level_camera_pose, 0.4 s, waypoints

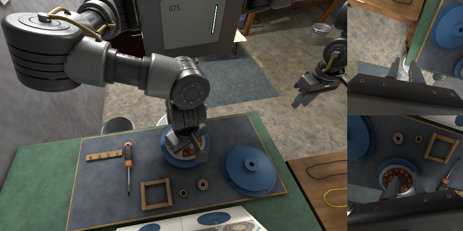R 18 521 238, 0 100 1, -81 1 -59, 35. L 424 478 383, -1 100 0, -98 -1 -22, 28. Base. Camera 672, -3 81 58, 100 4 0
R504630310500600501419501441035 L606620346499600500402499478028 B500500500

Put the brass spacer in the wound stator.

R503644289500600501456500410035 L606619346
